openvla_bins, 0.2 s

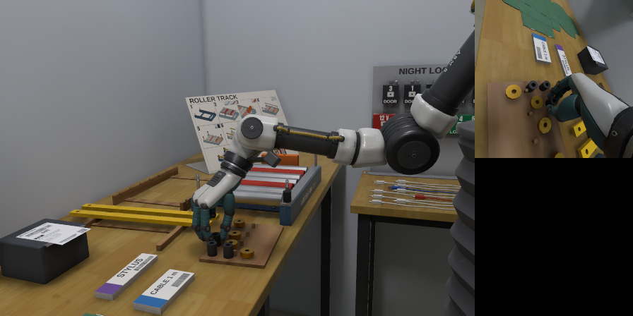R -44 165 864, 4 97 23, -84 15 -52, 11, tips 15 35 124, 24 62 126, 6 60 125, -10 40 61, -21 40 55. Base. Camera 380, -4 -97 -22

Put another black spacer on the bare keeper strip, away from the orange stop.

128 118 126 128 128 128 0 128 129 128 128 127 127 128 128 128 128 129 126 128 128 127 128 128 128
